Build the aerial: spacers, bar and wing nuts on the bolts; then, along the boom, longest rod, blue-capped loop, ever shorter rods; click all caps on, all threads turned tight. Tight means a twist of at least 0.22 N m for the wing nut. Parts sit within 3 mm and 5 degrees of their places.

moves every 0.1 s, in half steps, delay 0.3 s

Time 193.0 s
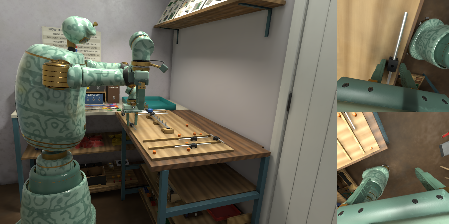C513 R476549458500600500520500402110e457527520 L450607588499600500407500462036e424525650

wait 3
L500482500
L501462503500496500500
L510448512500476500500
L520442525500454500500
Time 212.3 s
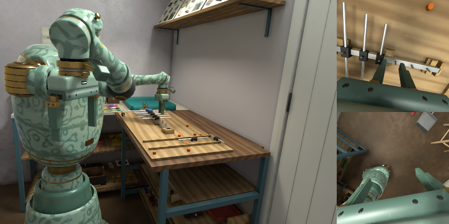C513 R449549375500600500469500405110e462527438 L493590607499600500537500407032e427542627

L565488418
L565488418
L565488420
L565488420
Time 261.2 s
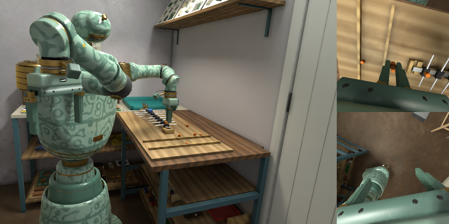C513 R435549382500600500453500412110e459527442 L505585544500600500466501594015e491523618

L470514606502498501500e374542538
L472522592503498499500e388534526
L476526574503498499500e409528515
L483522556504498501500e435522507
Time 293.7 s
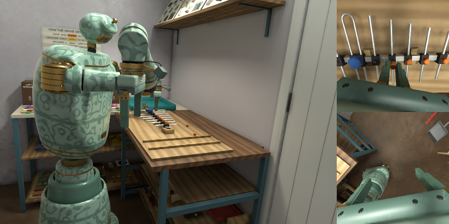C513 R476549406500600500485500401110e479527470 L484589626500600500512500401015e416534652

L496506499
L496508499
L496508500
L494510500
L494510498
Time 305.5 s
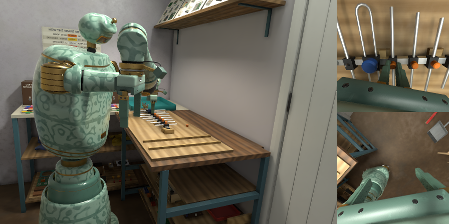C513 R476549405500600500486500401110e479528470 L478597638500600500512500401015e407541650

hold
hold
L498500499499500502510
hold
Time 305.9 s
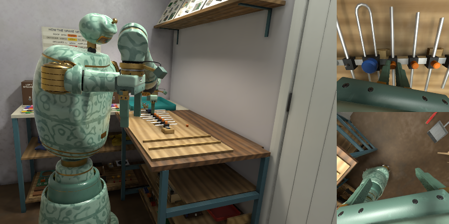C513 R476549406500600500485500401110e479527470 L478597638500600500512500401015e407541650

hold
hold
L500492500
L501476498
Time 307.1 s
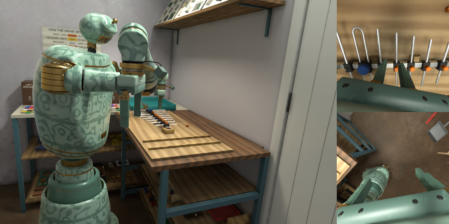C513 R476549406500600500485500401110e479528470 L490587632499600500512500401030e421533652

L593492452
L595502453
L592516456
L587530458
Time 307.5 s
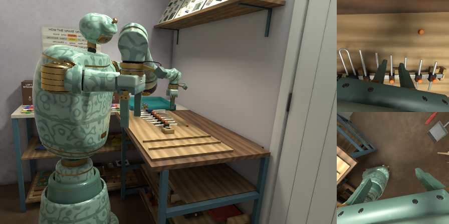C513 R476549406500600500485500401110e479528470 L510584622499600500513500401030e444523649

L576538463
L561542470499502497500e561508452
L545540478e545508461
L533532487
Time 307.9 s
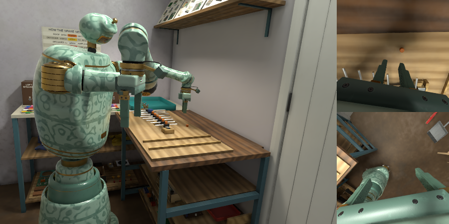C513 R476549406500600500485500401110e479527470 L533588612498600500513500401030e465519638

L521520491
L508510497
hold
L499500502
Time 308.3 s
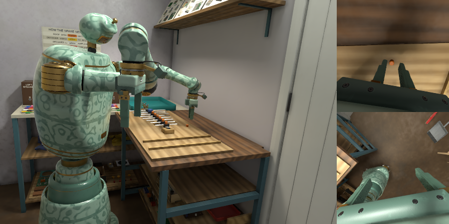C513 R476549406500600500485500401110e479527470 L542596607499600499512499401030e476521629

hold
L494502500
L483510500
L474520501
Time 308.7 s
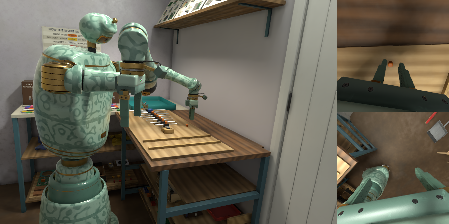C513 R476549406500600500485500401110e479527470 L543597607499600499512499401030e477521628

L470532499
L477536498502498501500
L488532498
L496524499500500500500
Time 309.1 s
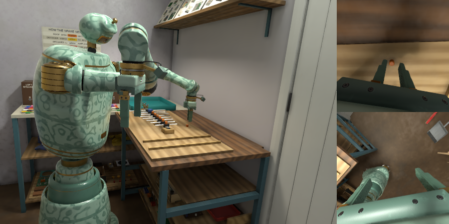C513 R476549406500600500485500401110e479527470 L540599607499600499512499401030e475522630

L500514500
L499508502
L497506501
L498504499
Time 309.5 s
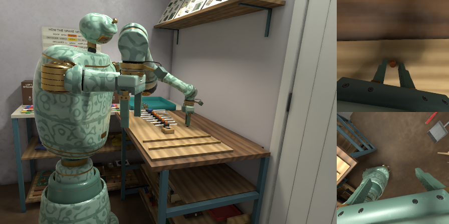C513 R476549406500600500485500401110e479527470 L537606607499600500513500401030e474525631

hold
hold
L500498500500500500470
hold
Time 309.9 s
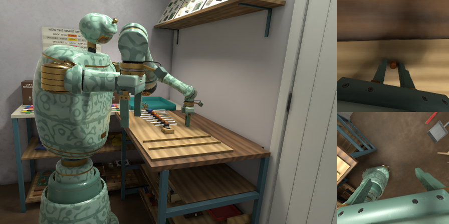C513 R476549406500600500485500401110e479527470 L537608607499600500512500401030e474526631

hold
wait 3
L498482499
L495462502
L484444513
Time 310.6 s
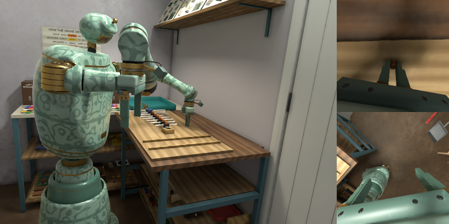C513 R476549406500600500485500401110e479527470 L537608607499600500512500401015e475526631

L469438527
L449448545500500500500
L432464560
L426474566
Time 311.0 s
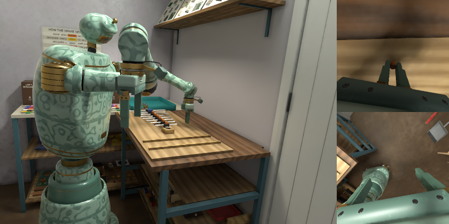C513 R476549406500600500485500401110e479527470 L535601608500600500512500401015e472523633

L423476567
L423476567
L422476569
L421478568
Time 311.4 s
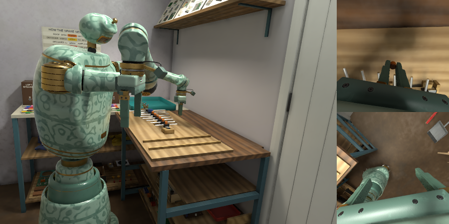C513 R476549406500600500485500401110e479527470 L522592619500600500512500401015e456522644

L421478566
L423478567502500501500e411536509
L422480569e415538504
L421486568e422536498
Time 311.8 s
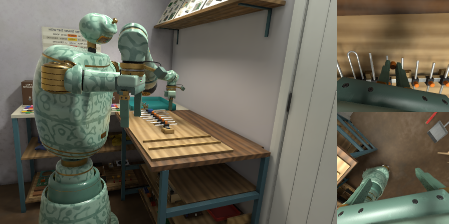C513 R476549406500600500485500401110e479527470 L506587633500600499512499401015e436527651

L421494568e427528494
L424506565e433528490
L430514561e438526487
L439520554e452528486
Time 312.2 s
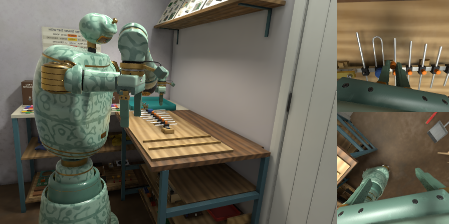C513 R476549406500600500485500401110e479527470 L491584646501600500512500401015e417535652

L451524544
L465522531
L474516522
L486506510
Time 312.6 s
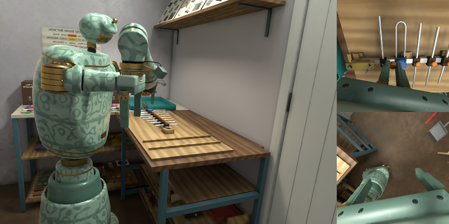C513 R476549406500600500485500401110e479527470 L474586660500600500512500401015e403541649

hold
hold
L500500500
hold
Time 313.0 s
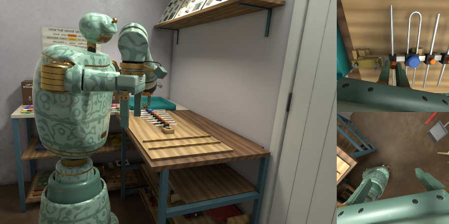C513 R476549406500600500485500401110e479527470 L469590665500600500512500401015e399544648

L498504499
L496508499
L494508498
L494508500
L496510500499500502500
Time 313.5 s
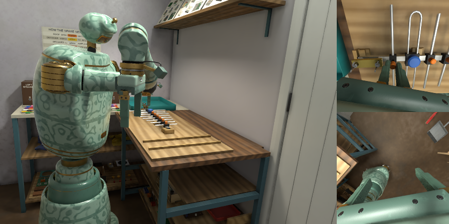C513 R476549406500600500485500401110e479527470 L469590665500600500512500401015e399544648

L496510499
L496510499e497510497
L496510499e500516496
L498510499e501508498
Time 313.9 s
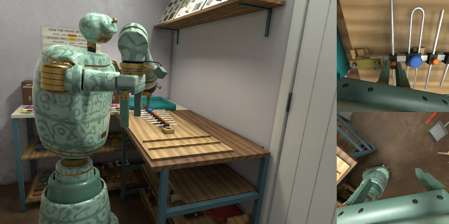C513 R476549406500600500485500401110e479527470 L468592665500600500512500401015e398544647

L500510500e496502499
L500510500e499508497
L500510500e499508497
L498510499
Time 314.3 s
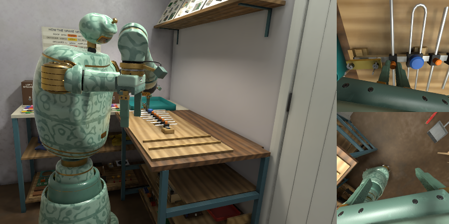C513 R476549406500600500485500401110e479527470 L467595665499600499512500401015e398546647

L498510499
L498510499
L497512501
L497518501
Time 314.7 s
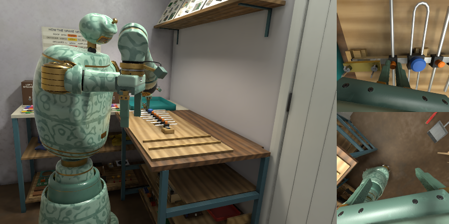C513 R476549406500600500485500401110e479527470 L467597665499600500512500401015e398548646

L499500502500500500500
L497500501
hold
hold
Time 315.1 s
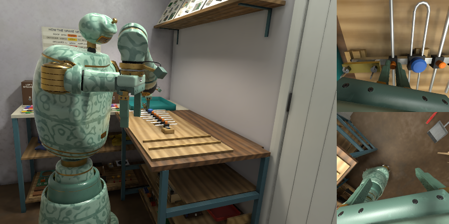C513 R476549405500600500486500401110e479527470 L467598665500600500512500401015e398548646

hold
hold
L498500499499500502510
hold
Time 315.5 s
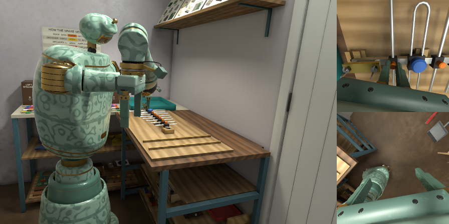C513 R476549406500600500485500401110e479527470 L467598665500600500512500401015e398547646

hold
L498488499
L498472499
L498450499e498478506
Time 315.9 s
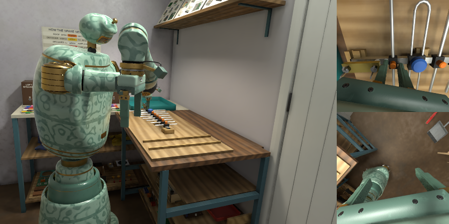C513 R476549406500600500486500401110e479527470 L467598665499600500512500401025e398547646

L496432499e502474507
L478426491
L452432480
L433444473
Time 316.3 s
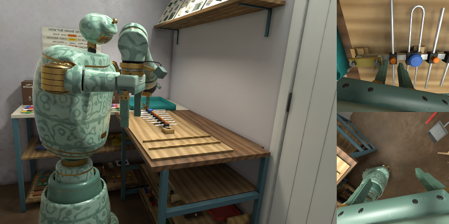C513 R476549406500600500485500401110e479527470 L467590665500600500512500401025e397544647

L421460470e433484473
L425472472e435494469
L435478475
L448482480
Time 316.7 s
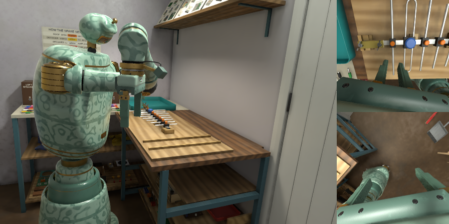C513 R476549406500600500485500401110e479527470 L456576660500600500512500401025e389538646

L461490485
L478494491
hold
L496498499
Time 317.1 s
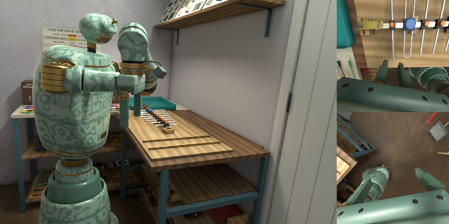C513 R476549406500600500485500401110e479527470 L443572655500600500512500401025e377536639

hold
hold
L500500500
hold
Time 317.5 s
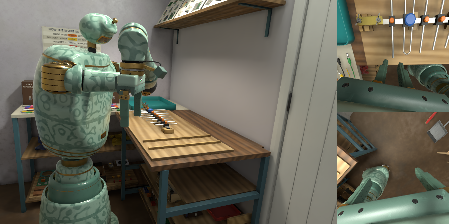C513 R476549406500600500485500401110e479527470 L442571655500600500512500401025e374535637

hold
hold
hold
hold
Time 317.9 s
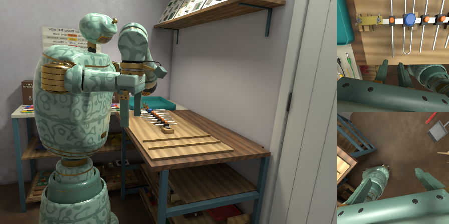C513 R476549406500600500485500401110e479527470 L442571655499600500512500401025e374535637

hold
hold
hold
hold
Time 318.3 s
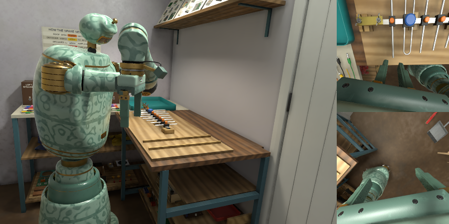C513 R476549406500600500485500401110e479527470 L442571655499600500512500401025e374535637

done
